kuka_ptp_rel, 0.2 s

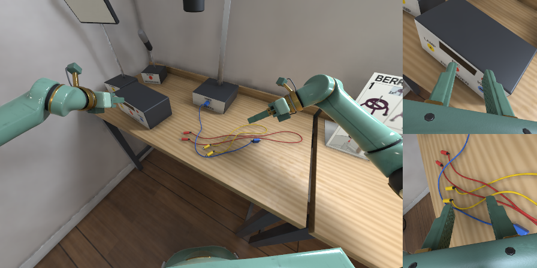R joints 51 54 -33 96 -105 89 -33, 530 -242 127, 19 72 -67, 59 -63 -50, 44. L joints 74 59 -64 106 -150 60 25, 641 286 173, 80 -17 -57, -20 -98 0, 36. Torso joints 305. Base. Head -5 48. Camera 157 -7 479, 67 -6 -74, -9 -100 0

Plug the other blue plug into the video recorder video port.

R: PTP_REL {A1 0.44, A2 -0.12, A3 -0.96, A4 -4.43, A5 3.46, A6 2.08, A7 -13.34}
